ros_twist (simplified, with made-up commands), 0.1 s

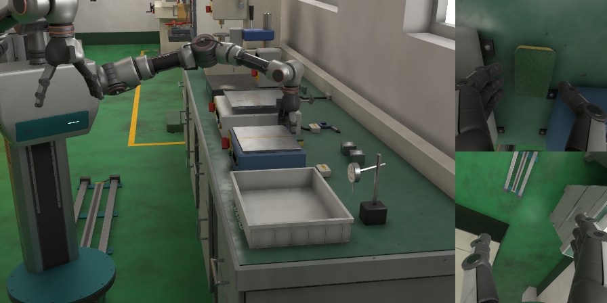R 659 -123 363, 0 0 -100, 0 100 0, 126, tips 0 -75 145, 23 74 147, 0 74 147, -23 74 147. L 521 770 57, 0 0 -100, 87 -49 0, 86, tips 0 53 145, 23 -52 147, 0 -51 147, -23 -51 146. Base. Camera 1936 -577 696, -75 56 -35, 60 80 0

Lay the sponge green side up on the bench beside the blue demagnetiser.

right_twist: {linear: {x: 0.000, y: 0.000, z: 0.000}, angular: {x: 0.00, y: 0.00, z: 0.00}}
right_gripper: {position: 0.126}
right_thumb: {thumb_x: 0.000, thumb_y: 0.000, thumb_z: 0.000}
right_index: {index_x: 0.000, index_y: 0.000, index_z: 0.000}
right_middle: {middle_x: 0.000, middle_y: 0.000, middle_z: 0.000}
right_ring: {ring_x: 0.000, ring_y: 0.000, ring_z: 0.000}
left_twist: {linear: {x: -0.004, y: -0.002, z: 0.199}, angular: {x: 0.00, y: 0.00, z: 0.00}}
left_gripper: {position: 0.088}
left_thumb: {thumb_x: 0.000, thumb_y: 0.000, thumb_z: 0.000}
left_index: {index_x: 0.000, index_y: 0.000, index_z: 0.000}
left_middle: {middle_x: 0.000, middle_y: 0.000, middle_z: 0.000}
left_ring: {ring_x: 0.000, ring_y: 0.000, ring_z: 0.000}
cmd_vel: {linear: {x: 0.000, y: 0.000}, angular: {z: 0.00}}
